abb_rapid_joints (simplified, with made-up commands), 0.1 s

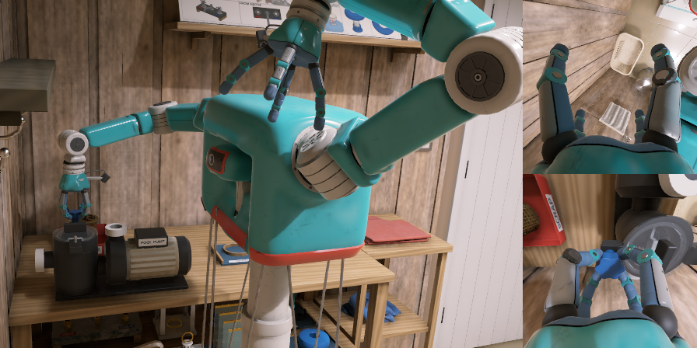R joints 28 80 -40 93 83 -78 -26, 401 -521 206, -1 0 -100, 73 69 0, 29, tips 0 -21 123, 22 0 122, 0 21 122, -21 0 122. L joints 47 124 25 131 -38 105 -62, 177 329 633, 40 14 -91, -43 -84 -32, 126, tips 0 73 123, 73 0 123, 0 -73 123, -73 0 123. Torso joints 657. Base. Camera 485 1003 709, -39 -89 -23, -92 39 6
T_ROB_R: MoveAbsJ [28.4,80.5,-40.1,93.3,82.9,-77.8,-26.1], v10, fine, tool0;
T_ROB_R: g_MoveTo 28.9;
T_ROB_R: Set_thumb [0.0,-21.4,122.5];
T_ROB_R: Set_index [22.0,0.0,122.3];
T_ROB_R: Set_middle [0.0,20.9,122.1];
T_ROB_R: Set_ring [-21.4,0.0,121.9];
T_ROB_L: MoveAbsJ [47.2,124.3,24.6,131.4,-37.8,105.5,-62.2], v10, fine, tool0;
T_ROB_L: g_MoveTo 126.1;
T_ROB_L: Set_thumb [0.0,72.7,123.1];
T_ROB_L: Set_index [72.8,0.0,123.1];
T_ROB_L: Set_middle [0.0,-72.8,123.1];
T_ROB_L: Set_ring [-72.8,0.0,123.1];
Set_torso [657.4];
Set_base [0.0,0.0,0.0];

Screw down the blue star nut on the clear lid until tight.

T_ROB_R: MoveAbsJ [27.4,80.2,-38.6,93.7,82.2,-78.4,2.1], v60, fine, tool0;
T_ROB_R: g_MoveTo 13.8;
T_ROB_R: Set_thumb [0.0,1.6,110.4];
T_ROB_R: Set_index [-9.1,0.0,103.3];
T_ROB_R: Set_middle [0.0,-9.6,102.7];
T_ROB_R: Set_ring [8.0,0.0,103.4];
T_ROB_L: MoveAbsJ [47.4,124.2,24.6,131.4,-37.8,105.6,-62.0], v10, fine, tool0;
Set_base [0.1,0.0,0.0];
